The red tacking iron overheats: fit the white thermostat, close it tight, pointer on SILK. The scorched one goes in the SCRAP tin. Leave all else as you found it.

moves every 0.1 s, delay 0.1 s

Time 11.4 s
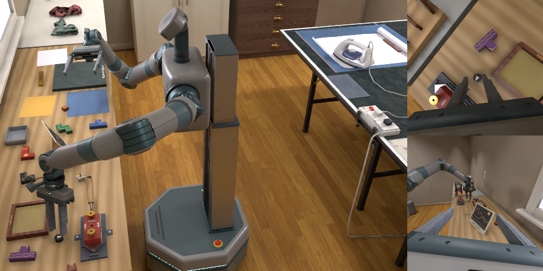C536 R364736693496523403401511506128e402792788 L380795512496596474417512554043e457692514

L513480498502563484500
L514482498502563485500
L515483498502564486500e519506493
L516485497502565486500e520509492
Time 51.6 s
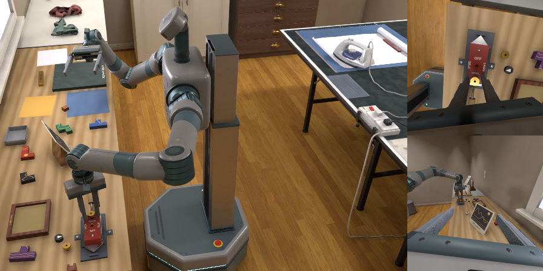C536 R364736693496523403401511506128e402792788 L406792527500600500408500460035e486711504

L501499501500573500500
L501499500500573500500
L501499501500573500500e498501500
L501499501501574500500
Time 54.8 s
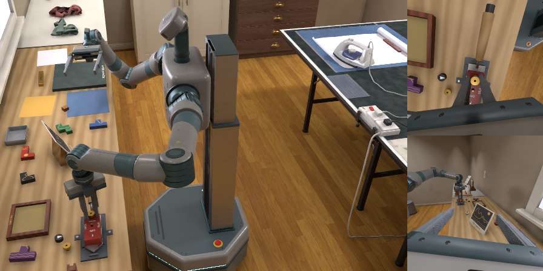C536 R364736693496523403401511506128e402792788 L406792528500600500579500561025e487713503

L501498500500427500500e499499500
L501499500500427500500
L501499500500426500500
L501498500500426500500
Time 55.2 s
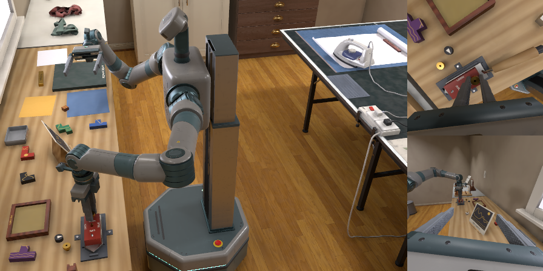C536 R364736693496523403401511506128e402792788 L406792528500600500506500600025e487713503

L501498500500426500500e499499500
L501498500500427500500
L501499500500427500500
L501499500500427500500
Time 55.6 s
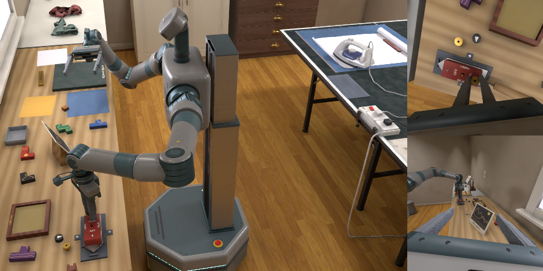C536 R364736693496523403401511506128e402792788 L406792528500600500428500570025e487712503

L501498500500426500500
L501498499500426500500e499499500
L502498499500427500500
L502498499500427500500
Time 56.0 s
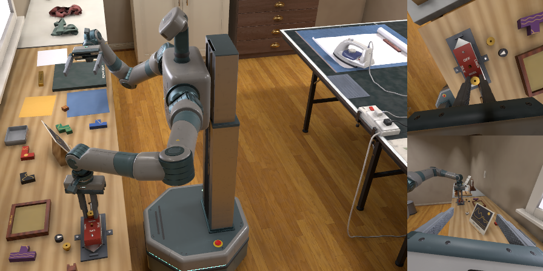C536 R364736693496523403401511506128e402792788 L406792528500600500400500491025e486711504

L502499500500427500500
L501499500500441500500
L501499499500464500500
hold
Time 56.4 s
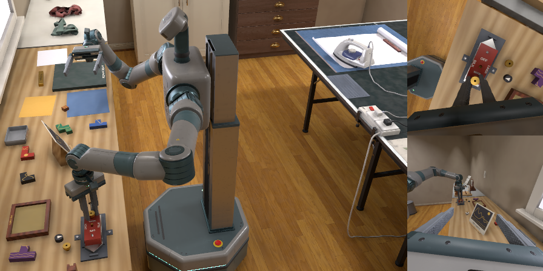C536 R364736693496523403401511506128e402791788 L406792528500600500434500425025e487711504

hold
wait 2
L501499500
hold
hold
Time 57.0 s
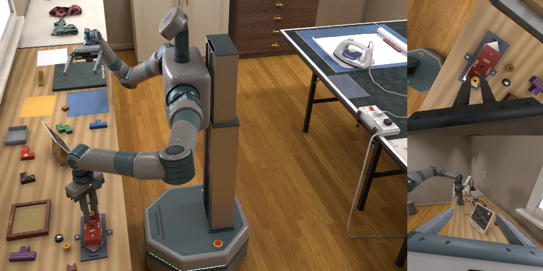C536 R364736693496523403401511506128e402792788 L406792528500600500441500419025e487710504

hold
L501499500500500500500
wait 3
L501499500500523500511
L501499500500545500500
L502499500500562500500
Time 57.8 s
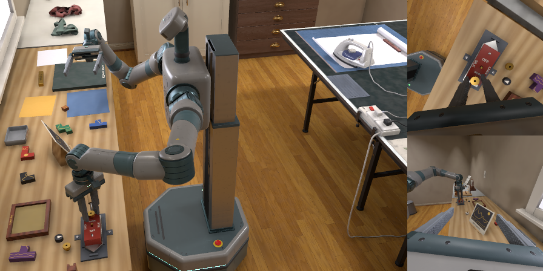C536 R364736693496523403401511506128e402791788 L406792527500600500432500427036e486710504

L501498500500569500500e498501500
L501498500500571500500
L501499501500573500500
L501499501500573500500
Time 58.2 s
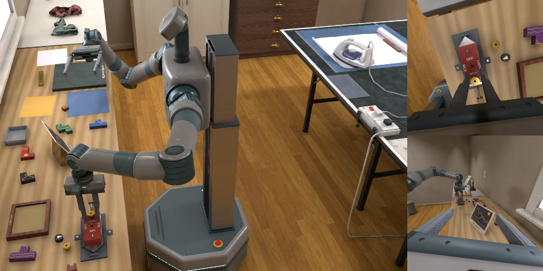C536 R364736693496523403401511506128e402792788 L406791527500600500400500497036e486710504

L501499501500573501500e498503500
L501499501500573501500
L501499500500573500500
L501499500500574500500e497502500
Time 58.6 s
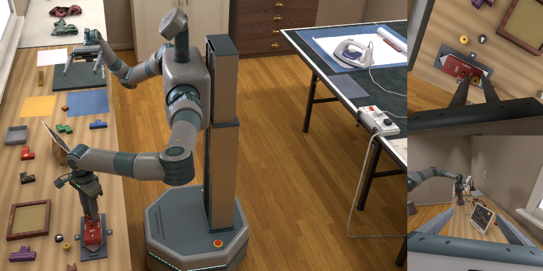C536 R364736693496523403401511506128e402792788 L406792528500600500432500574036e487711504

L501499500500574500500
L501499501500573500500
L501499501500573500500
L501499501500573500500
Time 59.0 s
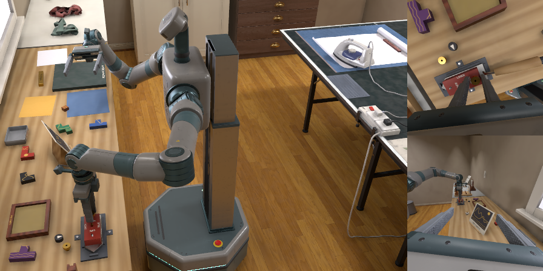C536 R364736693496523403401511506128e402792788 L406792527500600500511500599036e486712503

L501499500500573500500e498502500
L501499500500573500500
L501499500500574500500
L501499501501574500500
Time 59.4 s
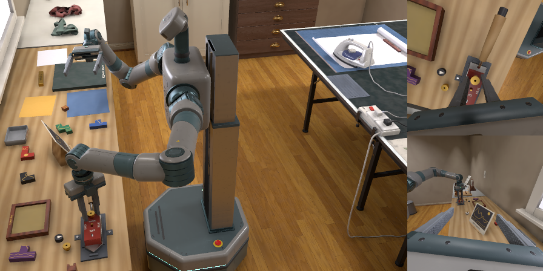C536 R364736693496523403401511506128e402792788 L406792527500600500582500557036e486712503

L501498501500574500500e498501500
L501499501500573500500
L501499500500573500500
L501499500500573500500
